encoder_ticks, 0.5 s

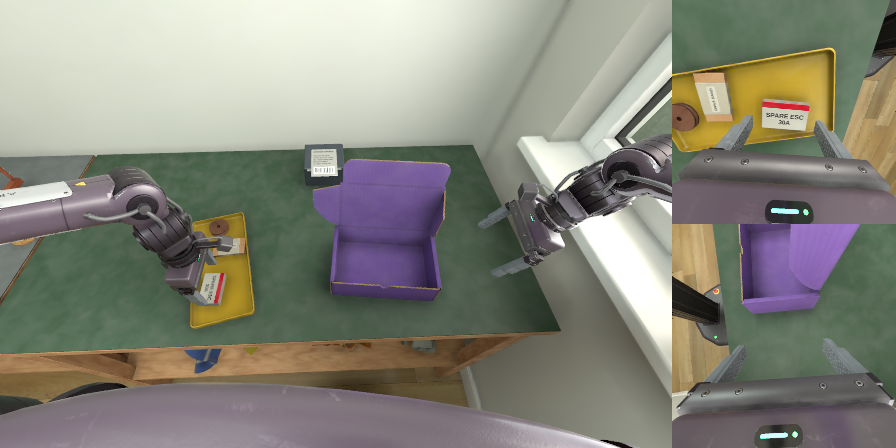R joints 103 64 -123 92 -55 30 29, 483 -295 133, -2 47 -88, 100 3 -1, 110. L joints 92 71 -119 113 -65 -10 47, 377 329 59, 0 0 -100, -99 -12 0, 88. Torso joints 792. Base. Head 6 54. Camera 128 7 672, 58 6 -81, 10 -100 0
3222,2775,645,3090,1418,2390,2380,110,3092,2858,698,3335,1312,1935,2580,88,792,0,0,2048,2112,2666

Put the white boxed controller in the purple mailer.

3221,2775,645,3089,1419,2390,2380,110,3054,2837,689,3308,1354,1921,2563,91,792,0,0,2048,2112,2666
